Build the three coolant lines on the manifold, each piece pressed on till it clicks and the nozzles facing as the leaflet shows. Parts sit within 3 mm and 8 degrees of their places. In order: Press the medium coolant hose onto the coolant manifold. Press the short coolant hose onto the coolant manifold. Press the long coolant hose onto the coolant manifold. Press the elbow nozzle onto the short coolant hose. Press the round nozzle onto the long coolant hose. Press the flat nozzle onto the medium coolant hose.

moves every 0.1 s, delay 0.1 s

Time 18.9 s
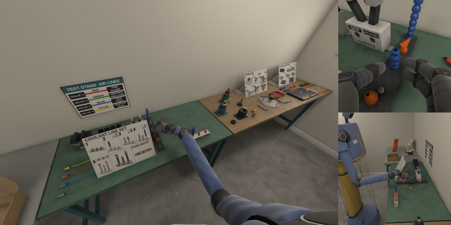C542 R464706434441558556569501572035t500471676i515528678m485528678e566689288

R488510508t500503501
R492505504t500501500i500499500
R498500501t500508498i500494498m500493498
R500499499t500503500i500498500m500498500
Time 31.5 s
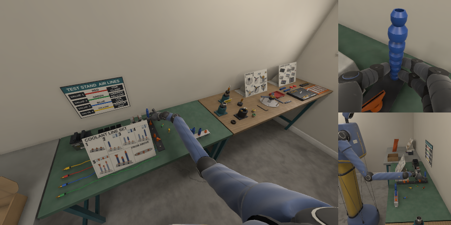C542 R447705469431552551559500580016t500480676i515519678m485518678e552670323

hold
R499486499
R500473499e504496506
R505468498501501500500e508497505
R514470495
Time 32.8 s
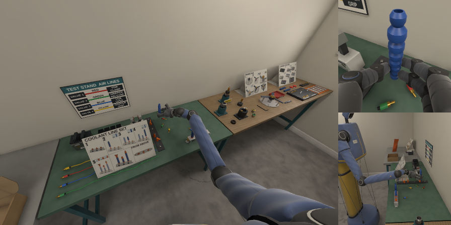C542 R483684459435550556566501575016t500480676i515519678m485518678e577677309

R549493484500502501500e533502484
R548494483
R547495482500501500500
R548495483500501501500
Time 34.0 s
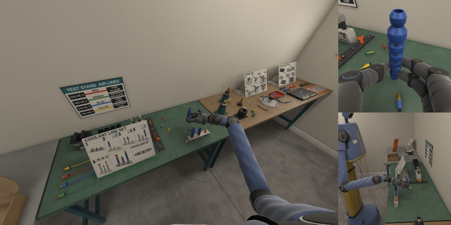C542 R547679436440550562573502569016t500480676i515519678m485518678e617677280

R546496479499503498500
R545496479498503498500
R544497479498503498500
R541499481499503499500
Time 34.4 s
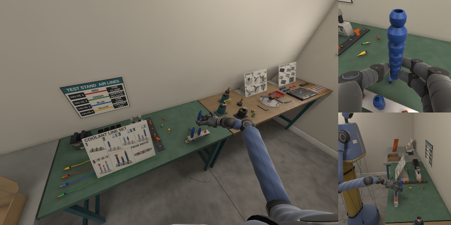C542 R568678427444553564576502565016t500480676i515519678m485518678e629673270

R531504485499502499500e511497482
R519508490499502499500e504500488
R508506496
hold
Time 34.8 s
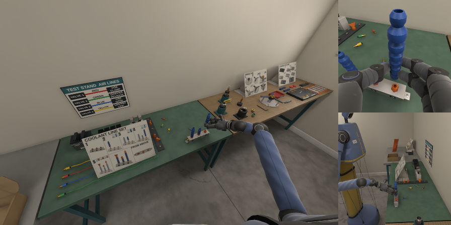C542 R580681422447555565578502562016t500480676i515519678m485518678e631673264

hold
hold
R500508496499499499500
R501518495498499499500
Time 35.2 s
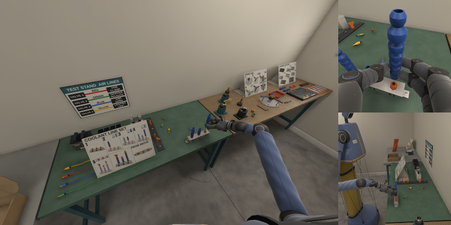C542 R580682422447555565578502562016t500480676i515519678m485518678e632672263

R501518496
R501514497499499500500
R500511498
R499510499500500499500
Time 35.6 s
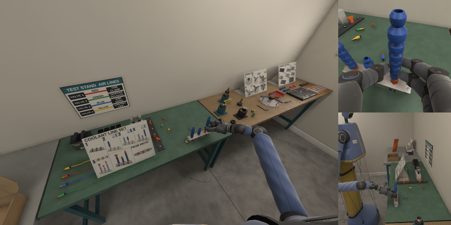C542 R581690421446557563577503563016t500480676i515519678m485518678e631673262

R499510499
R499509498
R499509498
R499509499
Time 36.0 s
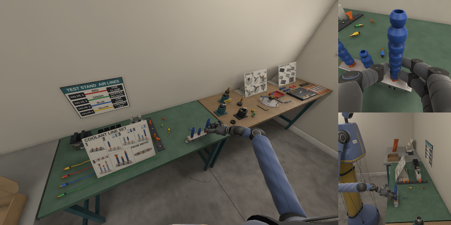C542 R581695421447557563577502563015t500480676i515519678m485517677e630674261

hold
R499508499
hold
hold
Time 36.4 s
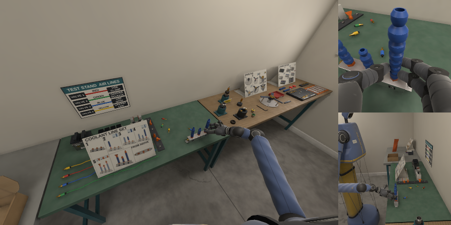C542 R582695422447556563577502563015t500480676i515519678m485517677e630674262

R499501498
R499497498
R499496499
hold
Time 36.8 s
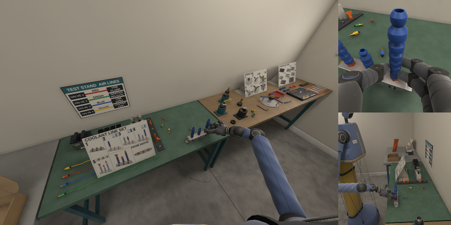C542 R581695421447557563577503563015t500480676i515519678m485517677e630674261

hold
R499498498t500509497i500492498m500493498
R499499498t500499500i500499500m500499500
R500499498t500498500i500501500m500501500
Rt500498500i500502500m500503500
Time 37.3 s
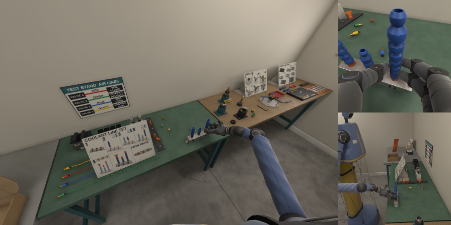C542 R581695421447557563577502563019t500478676i515520678m485518678e630674261

Rt500497499i500504499m500504499
Rt500495500i500506499m500507500
Rt500495500m500506500
Rm500505501
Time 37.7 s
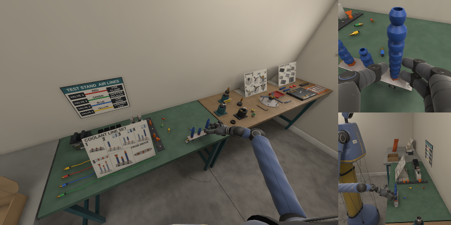C542 R581695421447557563577503563029t500473676i515525677m485524677e630674261

R500496497t500497501i500503501m500504501
R506490490t500498500
R511484484t500498500m500502500
R512481481500499500500i500501500
